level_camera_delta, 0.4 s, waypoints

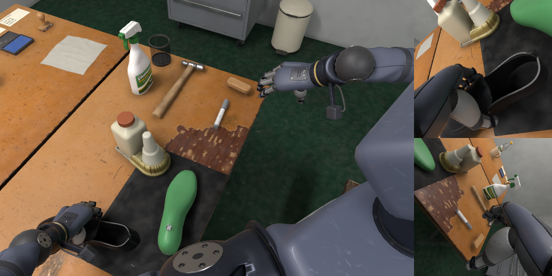R 214 583 555, 4 93 37, -98 -4 20, 90, tips 15 -6 125, 21 99 126, 4 100 126, -13 100 122, -28 99 105. L -286 790 255, 0 100 0, -19 0 -98, 69, tips 16 -5 125, 21 -88 126, 4 -89 125, -13 -88 122, -28 -89 109. Camera 830, 2 81 58, 100 -3 0

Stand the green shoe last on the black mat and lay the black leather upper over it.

R500500500500500500501i500500500m500500500l500500500 L500500500500500500489t499493500i500505500m500504500r500508500l500506500
